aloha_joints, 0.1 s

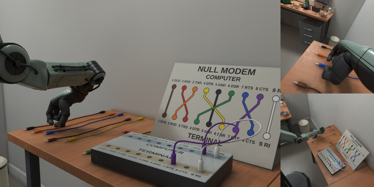R joints 41 36 52 41 -95 -67, 588 -249 25, -19 29 -94, 83 56 1, 8, tips 22 37 129, 24 75 131, 8 53 89, -13 49 80. Torso joints 695. Base. Camera -465 -399 326, 97 -17 -17, -17 -99 0
[0.715, 0.629, 0.903, 0.721, -1.657, -1.178, 0.07, 0.022, 0.037, 0.129, 0.024, 0.075, 0.131, 0.008, 0.053, 0.089, -0.013, 0.049, 0.080, 0.695, 0.000, 0.000, 0.000]

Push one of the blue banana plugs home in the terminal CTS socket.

[0.697, 0.608, 0.910, 0.701, -1.656, -1.263, 0.06, 0.022, 0.038, 0.129, 0.023, 0.074, 0.130, 0.008, 0.052, 0.089, -0.013, 0.049, 0.080, 0.695, 0.000, 0.000, 0.000]
